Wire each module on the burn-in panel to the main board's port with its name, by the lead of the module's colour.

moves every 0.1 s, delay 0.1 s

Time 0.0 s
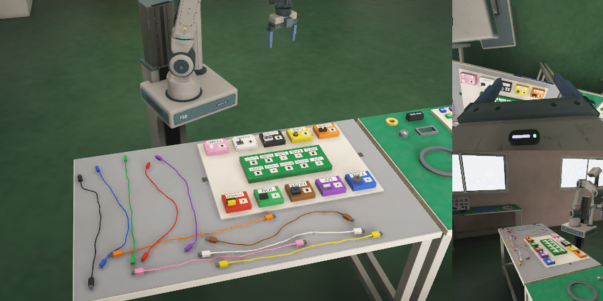C537 R559726728500600500584500555110e472648723

hold
R500497500
R500491500e500491500
R500483500e500482500
R500476500e500477500
R499473500e499478500
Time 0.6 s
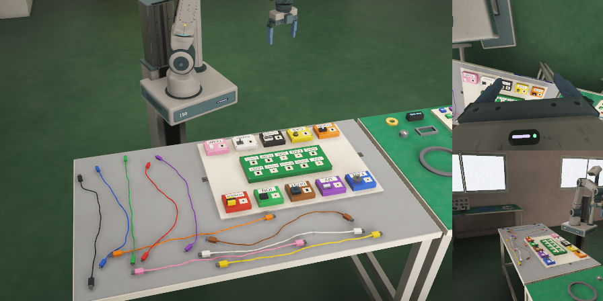C537 R559719728500600500584500555110e472642723

R500474500e499478500
R500478500e500478500
R500480500e500478500
R500479500e500478500
R500482500e501478500
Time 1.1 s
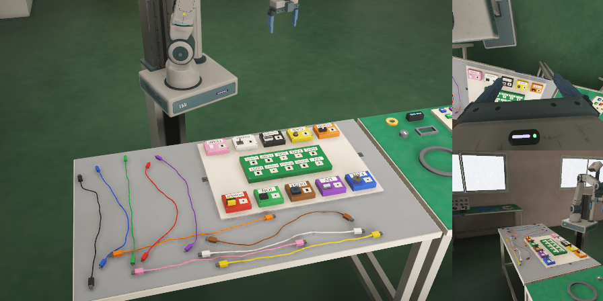C537 R559708728500600500584500555110e472633723

R500489500e501483500
hold
hold
hold
hold
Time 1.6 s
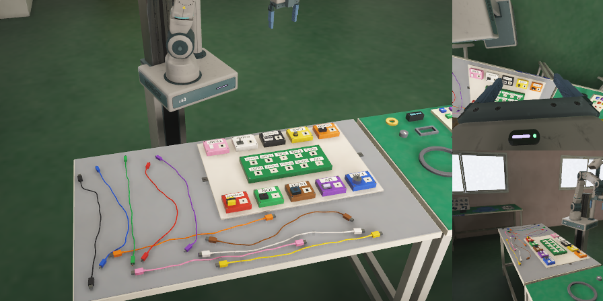C537 R559704728500600500584500555110e473627723

hold
B503500505
B509500518
B518501536
B526501553
B533502564
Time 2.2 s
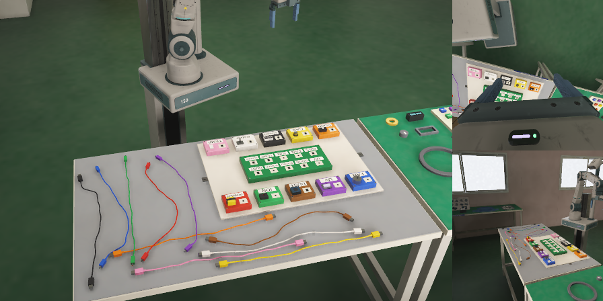C537 R562704731500600500580500560110e477627720

R500500500 B536502570
B537502572
R500500501 B534502566
B529502556
B521501541
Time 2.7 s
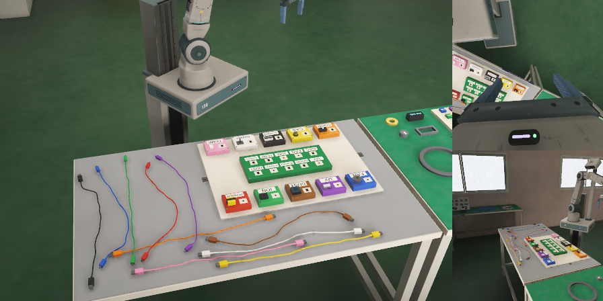C537 R570704744500600500565500576110e489627715

R499500500 B512501523
R499500499 B505500504
B504500488
R500499499 B507500472
B513500458
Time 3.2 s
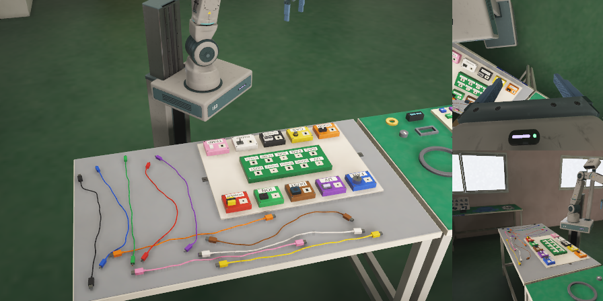C537 R573704747500600500560500580110e495627712

R501500497 B518499445
B522499435
R501500498 B524499427
B526499423
B526498419
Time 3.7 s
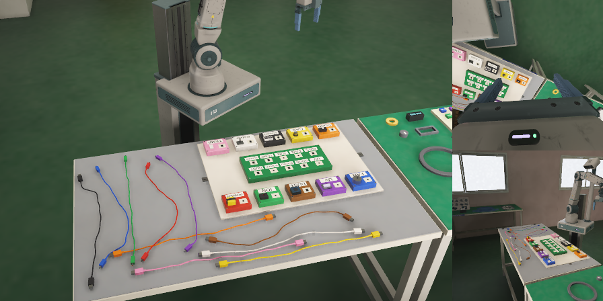C537 R586704716500600500575500566110e501627698

B526498420
B524498425
B522499434
B518499444
B515499456
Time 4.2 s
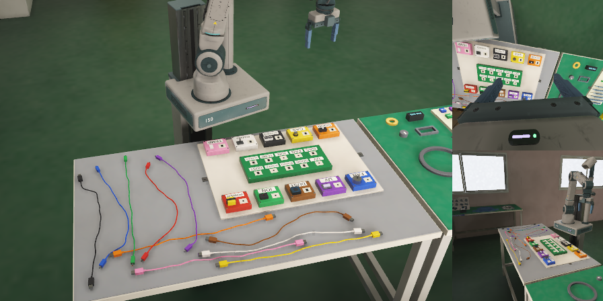C537 R591704676500600500590500544110e505627681

B510500470
R499500502 B505500486
hold
R500499503
hold
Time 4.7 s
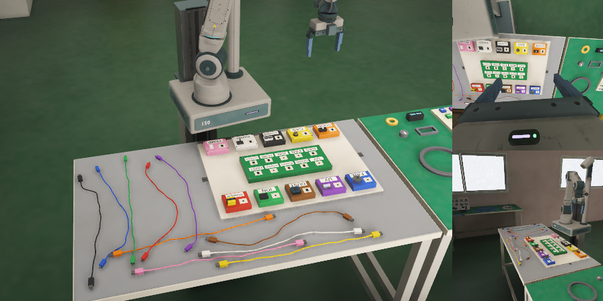C537 R590704665500600500593500537110e505627677

R500500499
hold
hold
hold
R494504491500500500460
R488509480500500500460
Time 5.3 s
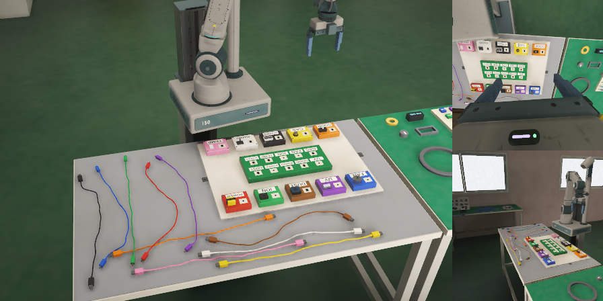C537 R590705665500600500593500538110e504627677

R481515468502498501460
R477518460504496502460
R474520455506494503460
R473520455507492503500
R473520455507492503500
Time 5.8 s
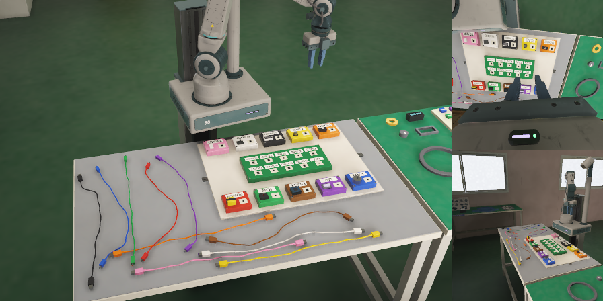C537 R581712649497600505591500542030e503626675

R473520455507492504500
R473521455507492504500
R474521455506492504500
R473520455506492505500
R473520455506492505500
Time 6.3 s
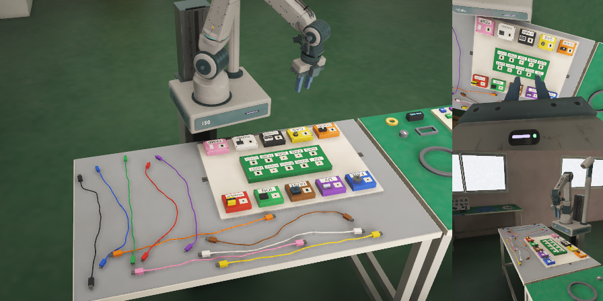C537 R565724623489598518583500556030e511630663

R473521455506492505500
R473520455506492505500
R473520455506492506500
R473521454506492506500
R474521454505491506500
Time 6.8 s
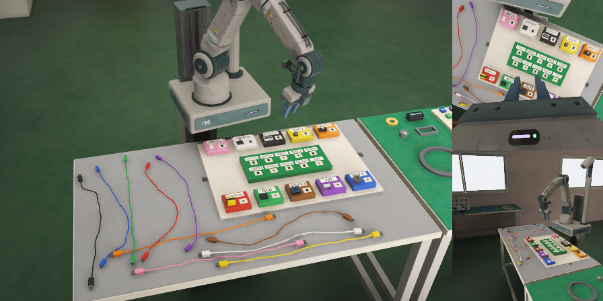C537 R553733602478594526575500566030e519636650

R473520455505491506500
R473520455505492506500
R473521454505492506500
R473521454505492506500
R473521454505492507500e510535465
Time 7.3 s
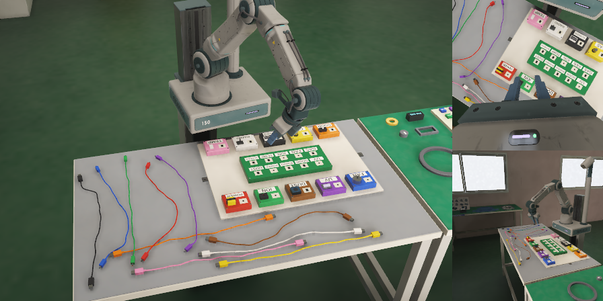C537 R537745576462587531563500578030e527653626

R473521454504492507500e509538466
R473521454504491507500
R473521455504491507500
R473522455504492507500
R473525456503492507500
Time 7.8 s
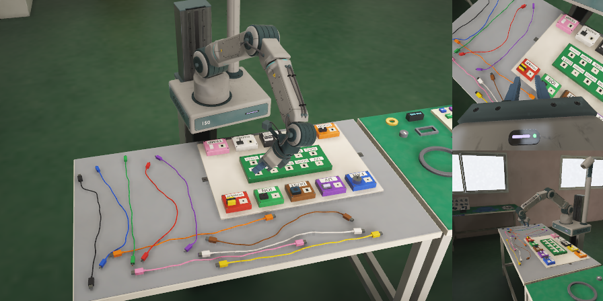C537 R523756553447579532551499586030e529675608

R472528457503492507500
R472531461503491508500
R473535463503491508500
R475539468502491508500
R475542474502492508500
